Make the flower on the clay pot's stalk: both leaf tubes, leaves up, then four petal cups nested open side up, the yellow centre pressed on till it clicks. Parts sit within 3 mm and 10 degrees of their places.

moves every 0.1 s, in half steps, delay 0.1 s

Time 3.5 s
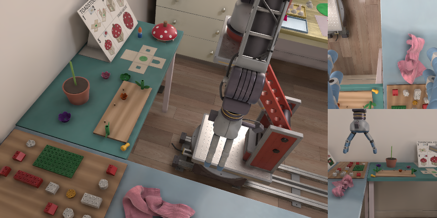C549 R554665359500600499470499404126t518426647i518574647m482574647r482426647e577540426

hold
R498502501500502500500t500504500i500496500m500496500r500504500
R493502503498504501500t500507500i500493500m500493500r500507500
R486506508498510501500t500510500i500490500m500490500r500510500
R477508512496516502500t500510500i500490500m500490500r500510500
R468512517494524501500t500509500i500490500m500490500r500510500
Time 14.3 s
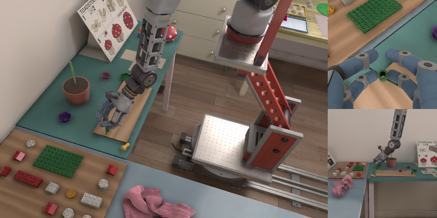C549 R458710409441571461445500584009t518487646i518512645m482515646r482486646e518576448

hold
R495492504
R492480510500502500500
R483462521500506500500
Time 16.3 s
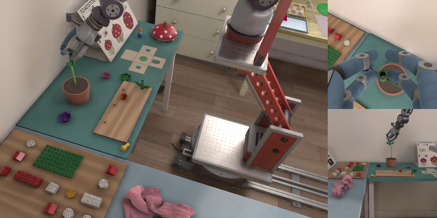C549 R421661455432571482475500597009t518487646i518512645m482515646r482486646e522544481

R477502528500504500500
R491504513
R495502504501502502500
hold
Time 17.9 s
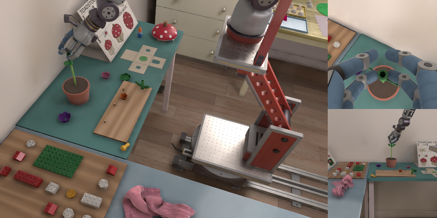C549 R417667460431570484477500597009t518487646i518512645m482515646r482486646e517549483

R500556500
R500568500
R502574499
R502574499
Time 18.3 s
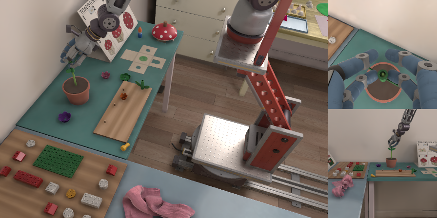C549 R417679460431571484477500597009t518487646i518512645m482515646r482486646e513556482

R503568501
R501562502
R501548502
R500534500
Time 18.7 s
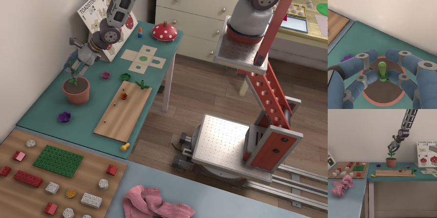C549 R417692460431571484477500597009t518487646i518512645m482515646r482486646e508566481

R500520500
R500514500
R500510500
R500506500
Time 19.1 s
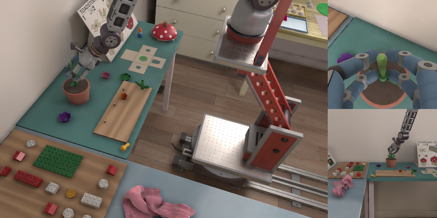C549 R417696460431571484477500597009t518487646i518512645m482515646r482486646e506570481

R500504500
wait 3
Rt500499500i500501500
Rt500497501i500504501m500501500r500498500
Rt500494501i500507501m500505500r500495500
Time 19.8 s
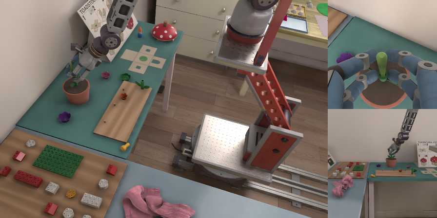C549 R417697460431570484477500597010t518487646i518512645m482515646r482486646e506571481

Rt500493501i500507501m500506501r500494501
Rt500495500m500505500
Ri500503500
Rm500501500r500499500
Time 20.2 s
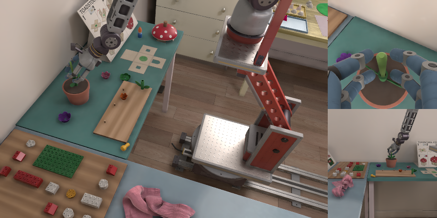C549 R417697460431570484477500597024t518480647i518519647m482520647r482480647e506571481

hold
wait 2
R510494502t500498500i500503500m500502500r500497500
R524490505
R549486511t500498500i500502500m500502500
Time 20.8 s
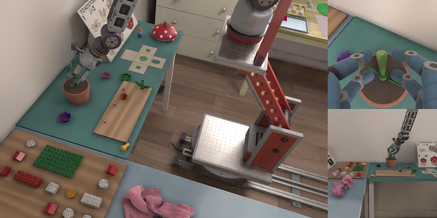C549 R418696461431570484477500597027t518479646i518522646m482521647r482479647e506571481

R572490518
R595494525499502498500
R604500528
R609504528
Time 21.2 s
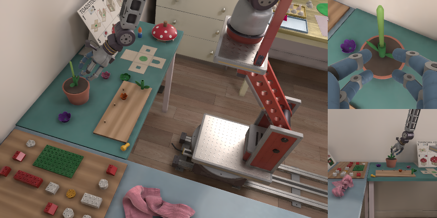C549 R433694464431571484478500598030t518477646i518523646m482523647r482477647e509563482

R612508529
R612510529502502499500
R612512529
R610512530
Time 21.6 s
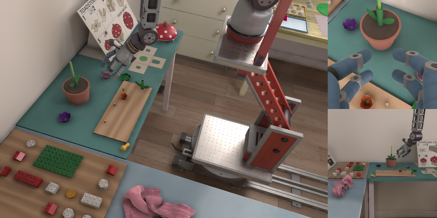C549 R456696470431571485479500598030t518477646i518523646m482523647r482477647e511559482

R610516530
R609520528500502500500
R606524527
R597528526
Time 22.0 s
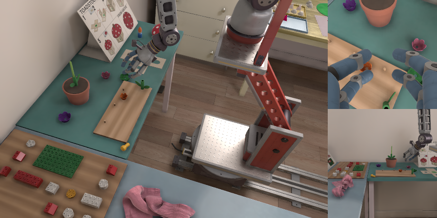C549 R478699476431571486480500598030t518477646i518523646m482523647r482477647e510561483

R582530522
R554530513
R527526507
R508516503
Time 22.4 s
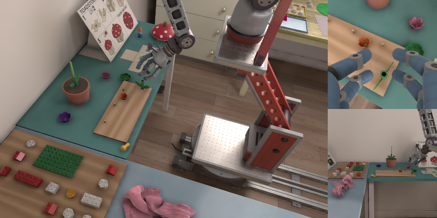C549 R492705480431571486480500598030t518477646i518523646m482523647r482477647e506571482

hold
hold
R497510499
R493522499
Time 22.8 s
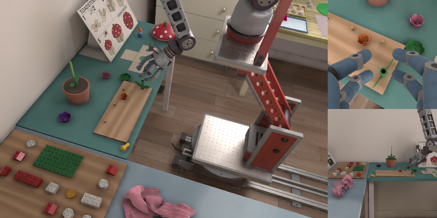C549 R493706480431571486480500598030t518477646i518523646m482523647r482477647e504574482

R491532500
R491534500
R491532500
R493528499t500501500i500499500m500498500r500502500
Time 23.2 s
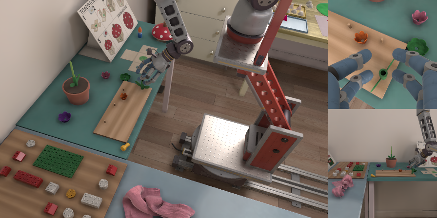C549 R491713480431571486480500598030t518477646i518523646m482523647r482477647e503579482

R493520499i500498499m500497499r500503499
R496514500t500502499i500497499m500496499r500504499
Rt500502500i500498500m500498500r500502500
R500502500i500498500m500498500r500503500
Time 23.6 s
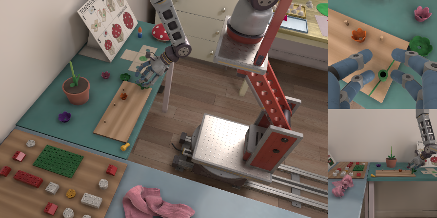C549 R490716480431571486480500598026t518479646i518521646m482520646r482480646e501583482

Rt500501500m500498500
Rt500501500i500499500m500498500r500502500
Rt500504500i500497500m500496500r500504500
Rr500504500
Rt500504500i500497500m500496500r500504500
Rt500504500i500497500m500496500r500503500
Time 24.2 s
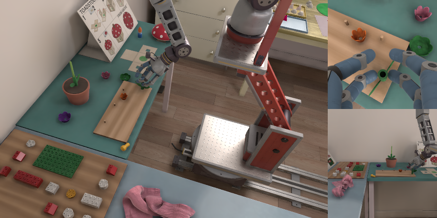C549 R490716480431571486480500598018t518483646i518518646m482516646r482485646e501584482

Rt500504500i500497500
Ri500497500m500501500r500499500
Rt500500499i500499500m500498499r500502499
Rt500500499i500499500m500496499r500504499
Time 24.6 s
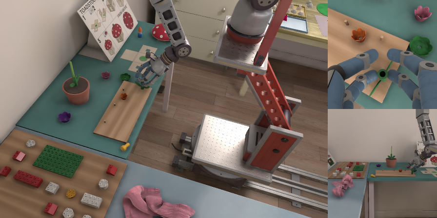C549 R490716480431571486480500598011t518487646i518514646m482515647r482485647e501584482

Rt500501500i500499500m500495499r500505499
hold
hold
hold
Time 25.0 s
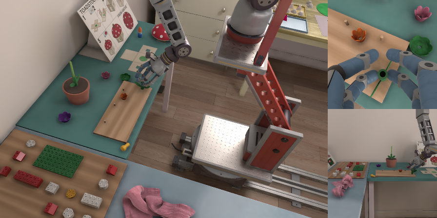C549 R490716480431571486480500598009t518488646i518514646m482514647r482486647e501584482

hold
R500494500
R500484500
R500474500
R500470500
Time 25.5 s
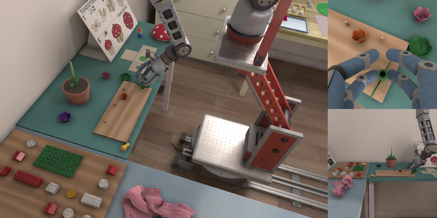C549 R490715480431571486480500598009t518488646i518513646m482514647r482486647e502582482

R500476500
hold
hold
R500500500
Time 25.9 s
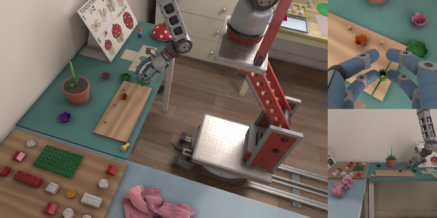C549 R490711480431571486480500598009t518488646i518513646m482514647r482486647e503577482

hold
R498498501
R493490499
R485478496
R470460492
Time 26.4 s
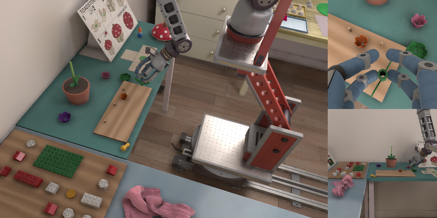C549 R489709480431571486480500598009t518488646i518513646m482514647r482486647e503576483

R453444488
R435430483
R425424479
R418422478
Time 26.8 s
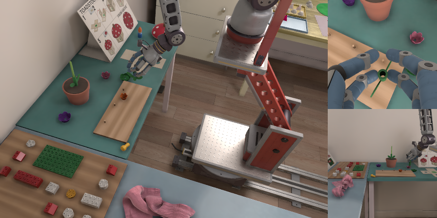C549 R479698477431571486480500598009t518488646i518513646m482514647r482486647e509562483

R413424478
R411428477500498500500
R411430477
R409432477
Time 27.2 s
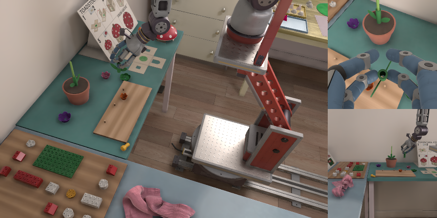C549 R461683472431571485479500598009t518488646i518513646m482514647r482486647e519547484

R408434476
R405438475
R405440475
R403446474500498500500
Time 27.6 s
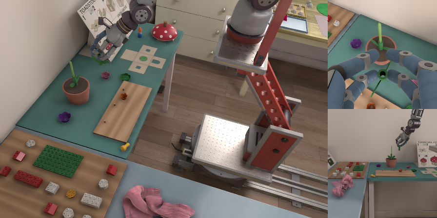C549 R443670467431571485479500598009t518488646i518513646m482514647r482486647e524540485

R401452474
R406464476
R418476478
R440492483
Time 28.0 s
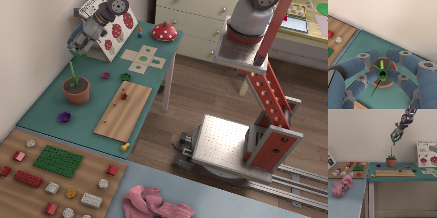C549 R424661463431571485478500598009t518488646i518513646m482514647r482486647e523541485

R460500489
R483504497
R495502498
hold
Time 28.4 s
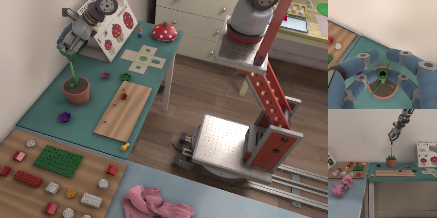C549 R417660461431571485478500598009t518488646i518513646m482514647r482486647e520545484

hold
hold
R500506500
R500512500
R500516500
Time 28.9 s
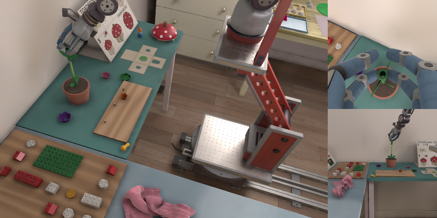C549 R417661461431571485478500598009t518488646i518513646m482514647r482486647e520545484

R500516500
R500516500
R500516500
R501522502
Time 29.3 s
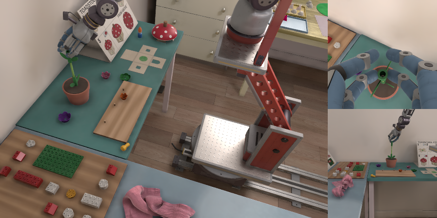C549 R417664461431571485478500598009t518488646i518513646m482514647r482486647e518547483

R501530502
R500546500
R500558500
R502564499
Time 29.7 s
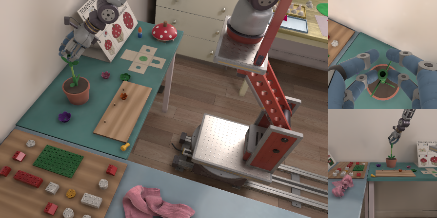C549 R417670461431571485478500598009t518488646i518513646m482514647r482486647e516551483

R502554499
R502540499
R500528500
R498518501
